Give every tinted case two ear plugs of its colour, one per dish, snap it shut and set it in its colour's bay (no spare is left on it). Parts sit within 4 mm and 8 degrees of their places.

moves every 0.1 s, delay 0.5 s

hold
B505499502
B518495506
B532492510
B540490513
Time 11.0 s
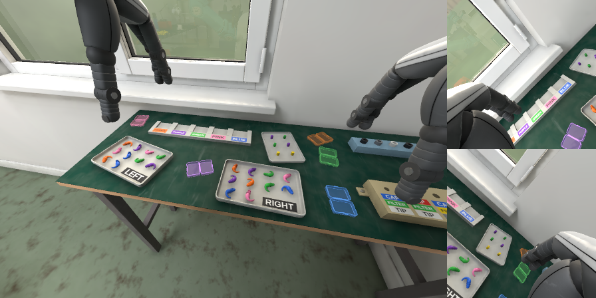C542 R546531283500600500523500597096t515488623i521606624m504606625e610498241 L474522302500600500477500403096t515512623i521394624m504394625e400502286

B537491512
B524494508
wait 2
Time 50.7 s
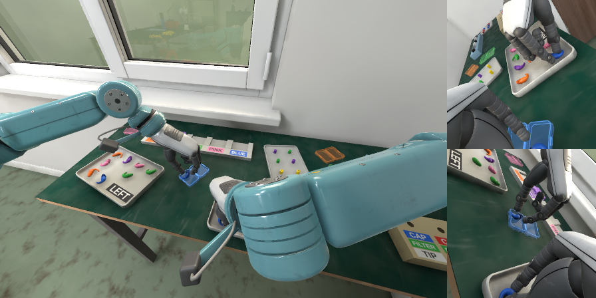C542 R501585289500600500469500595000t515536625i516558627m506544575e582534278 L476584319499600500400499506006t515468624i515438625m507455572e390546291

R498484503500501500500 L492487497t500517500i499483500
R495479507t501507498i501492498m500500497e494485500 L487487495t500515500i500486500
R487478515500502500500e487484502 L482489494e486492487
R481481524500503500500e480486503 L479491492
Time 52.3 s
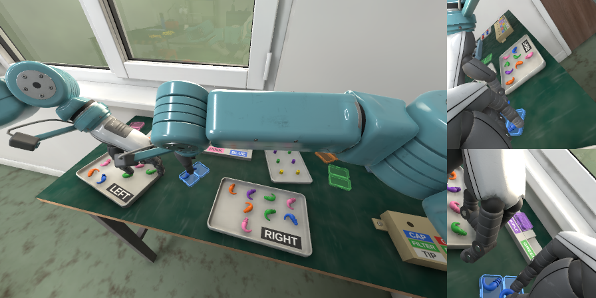C542 R480576315500600499481501598000t515537624i516557626m507545565e558529281 L453575310499600501400499506040t515491624i515416625m507457574e375541273

R500512500500501500500
R500523500501501500500
R499521500
R500512500t501505499i500494498
R500505500t500502500i500498500
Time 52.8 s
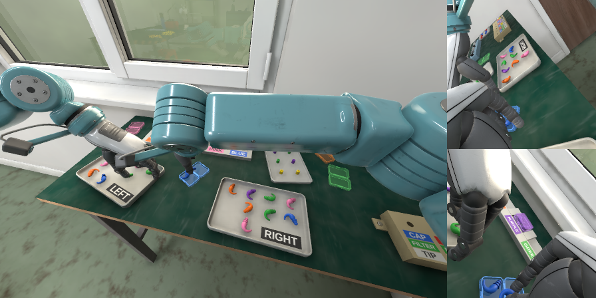C542 R480576316500600499481501598000t515537624i516557626m507545565e558530281 L451576309499600500400499506040t515491624i515416625m507457574e373541270

Rt500499500i500501500
Ri500501500
Rt500498499i500502499
Rt500498500i500503500
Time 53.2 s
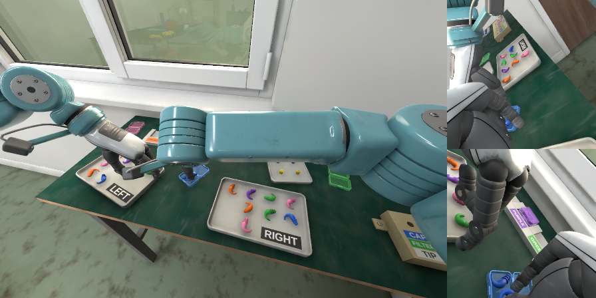C542 R480583315500600500481500598000t515537624i516557626m507545565e558533282 L451576309499600500400499506040t515491624i515416625m507457574e373541270

Rt500496500i500505500m500500501
Ri499503500m500501503
Rt500498500m500499506
hold
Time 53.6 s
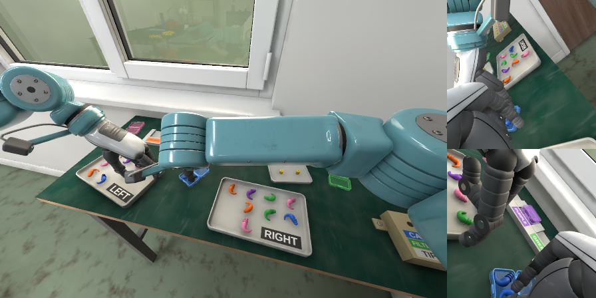C542 R480584316500600500482500598001t515536625i516558626m507545565e558534282 L451576309499600500400499506040t515491624i515416625m507457574e374541270

Rm500500502
Rm500500502 L503498500504503499500
L507495499508507499500
L511495498511510498500
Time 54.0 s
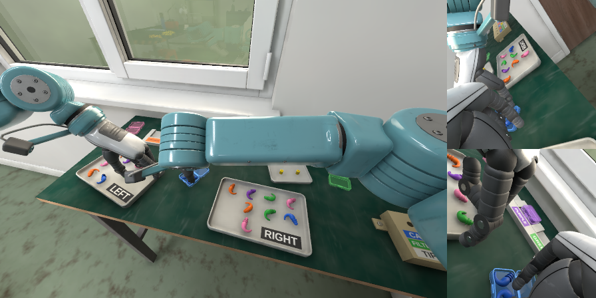C542 R480584316500600500482500598006t515533624i516562626m507545566e558534282 L451576309499600500400499506040t515491624i515416625m507457574e374541270

R500499500m500500502 L513497498514512497500
R500494500 L514498499516514496500
R501488501500499501500e503490499 L515499499517515495500
R503483503499497503500e509491499 L516500498517515494500
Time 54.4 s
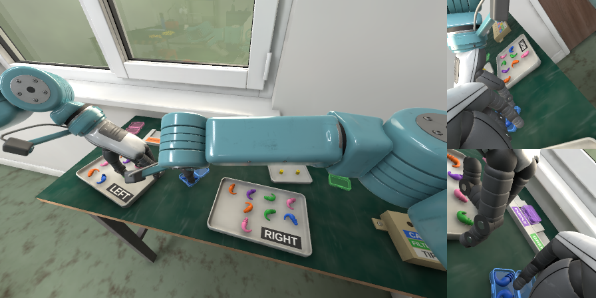C542 R480584316500600500482500598007t515532624i515562626m507544571e558534282 L451576310500600502400500508040t515491624i515416625m507457574e373541270

R505481506499494506500 L515501498516515493500
R508484511497489510500 L515502499516516492500
R511488515495485513500 L515503500516516491500
R514493519494483515500 L514505500514515491500
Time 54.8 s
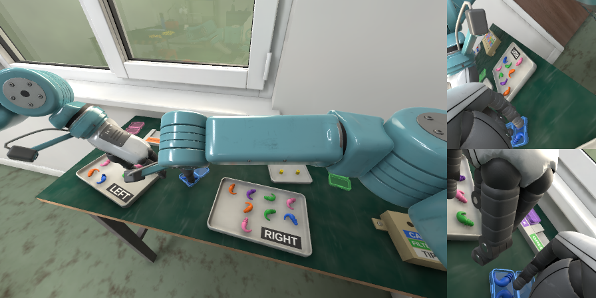C542 R480583316500600500481500598006t515532624i515562626m507544574e558534282 L457574310506597522403500525040t515491624i515416625m507457574e374541270

R515496520493481516500 L512507500513513491500
R515500521491480516500 L510509500510511492500
R515503522490481515500 L507510500507508494500
R514507522490482514500 L504507500504504497500
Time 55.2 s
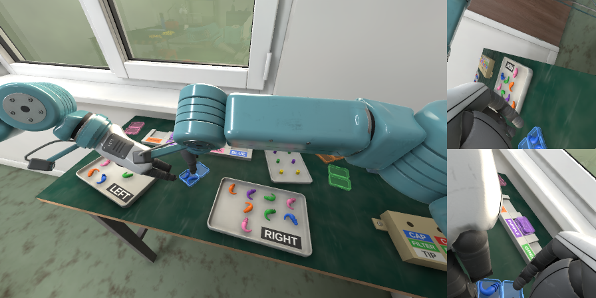C542 R482576318492600498472500596007t515532624i515562626m507544574e565532281 L464574310523588542412501547040t515491624i515416625m507457574e373541269

R513511519490482513500
R509515514492486510500
R506517509495491506500
R503512505498495502500
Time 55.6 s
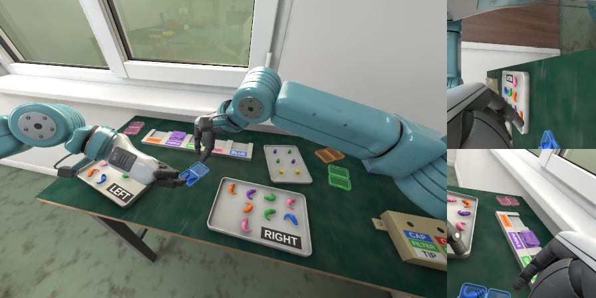C542 R487574326472594482447501585007t515532624i515562626m507544574e576542280 L470577310543575551423501563040t515491624i515416625m507457574e372543267

hold
R499501500500500500500
hold
R500501500 L501502501
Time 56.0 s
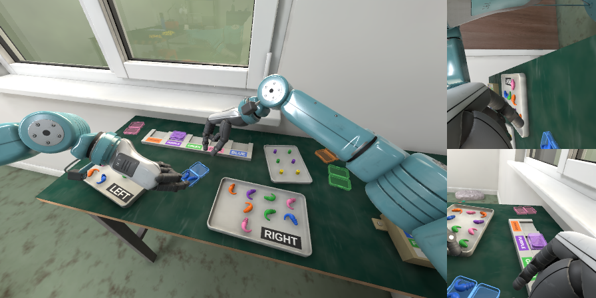C542 R492576333462585462429500571007t515532624i515562626m507544574e571552280 L472578310546572552425501566040t515491624i515416625m507457574e372543267

R499506498 L506511507500501500500
R498512496 L510520512
R497514496 L510522512
R496511496500499500500 L507516508
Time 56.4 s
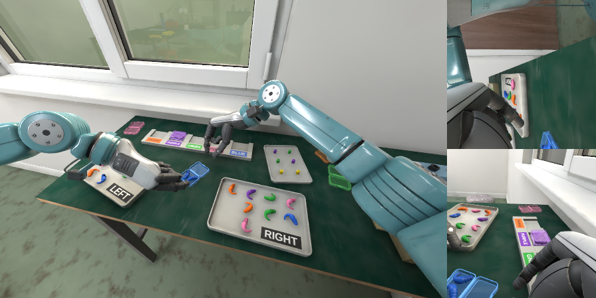C542 R492580334462582457425500566007t515532624i515562626m507544574e568553280 L472578310546572552425501566040t515491624i515416625m507457574e372543267

R497506497 L503509503
hold
L500500500
Lt501496500i500503500
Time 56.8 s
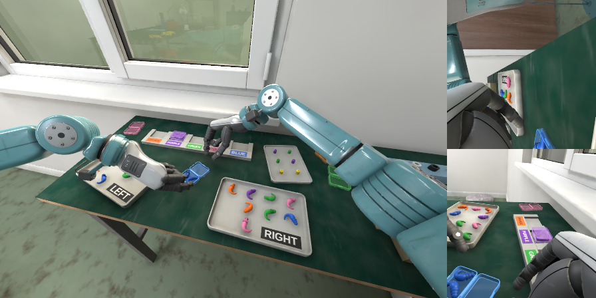C542 R492583333462582457425500567007t515532624i515562626m507544574e568555280 L474583313547572551426501567040t515491624i515416625m507457574e374546271

Lt501494500i500505500
Li500505500
Lt501496500i500505500
Lt501496500i500505500
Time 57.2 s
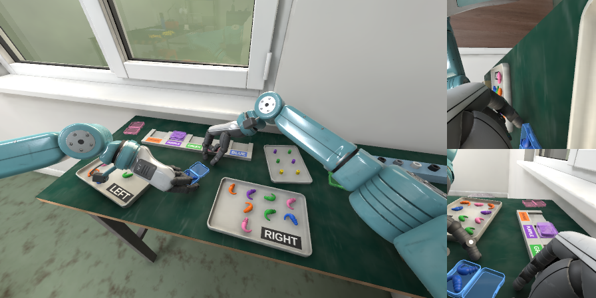C542 R491586332462582457425500566007t515532624i515562626m507544574e568557279 L476587315547572551426501567040t514491624i515416625m507457574e376548273

Li500505500
Lt500499500i500501500
Lt501495500i501504500m500500498
L500499500i501505499m500500497
